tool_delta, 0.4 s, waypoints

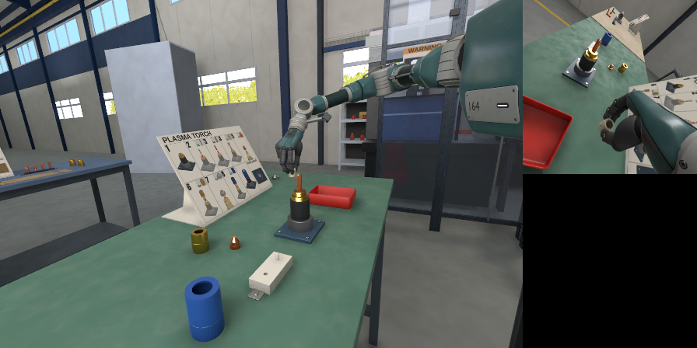R 97 199 837, -1 100 0, -62 -1 -78, 18, tips 15 31 124, 23 63 125, 6 65 125, -10 42 57, -22 41 51. Base. Camera 1176, -2 24 97, 100 6 0

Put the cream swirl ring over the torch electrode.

R542561442501500501486t501512497i499494498m500495498r500500500l501499501
